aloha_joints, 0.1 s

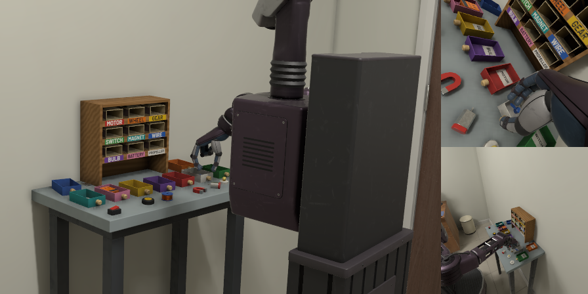R joints 113 76 -121 101 95 -44 -2, 500 -330 895, 0 0 -100, 91 42 0, 26, tips 13 20 104, 20 59 105, 5 59 105, -8 35 51, -18 33 48. Torso joints 578. Base. Camera -572 975 1297, 61 -77 -20, -78 -63 5
[1.968, 1.321, -2.105, 1.760, 1.653, -0.760, -0.034, 0.33, 0.013, 0.020, 0.104, 0.020, 0.059, 0.105, 0.005, 0.059, 0.105, -0.008, 0.035, 0.051, -0.018, 0.033, 0.048, 0.578, 0.000, 0.000, 0.000]

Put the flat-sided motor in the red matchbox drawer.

[1.967, 1.415, -2.079, 1.874, 1.704, -0.802, -0.192, 0.33, 0.013, 0.019, 0.104, 0.020, 0.059, 0.105, 0.006, 0.059, 0.105, -0.008, 0.034, 0.053, -0.018, 0.033, 0.048, 0.578, 0.000, 0.000, 0.000]
